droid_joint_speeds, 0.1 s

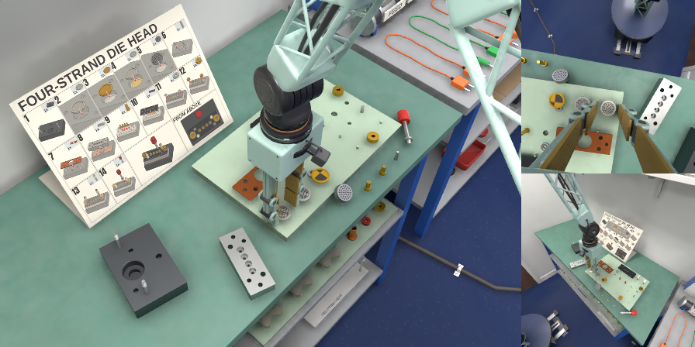R joints 12 45 112 0 24 -14, 730 -148 55, -1 0 -100, -4 100 0, 52. Torso joints 148. Camera 294 377 1041, 42 -44 -79, -72 -69 0

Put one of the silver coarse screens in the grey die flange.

[0.00, 0.02, 0.00, 0.00, -0.02, 0.00, 0.71, 0.000]
